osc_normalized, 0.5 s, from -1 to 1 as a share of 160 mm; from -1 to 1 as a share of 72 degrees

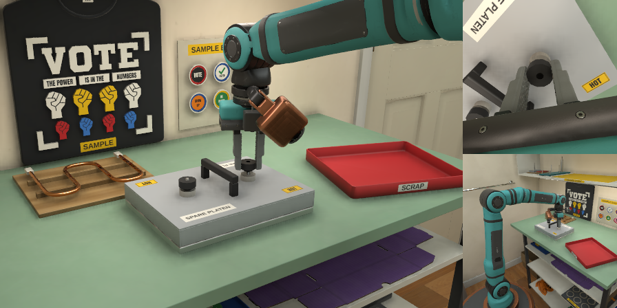R 679 41 82, 0 0 -100, -46 -89 0, 29. Camera -69 590 432, 78 -53 -34, -56 -83 2

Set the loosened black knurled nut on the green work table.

[0.005, -0.017, 0.127, 0.005, -0.003, -0.006, 0.98]
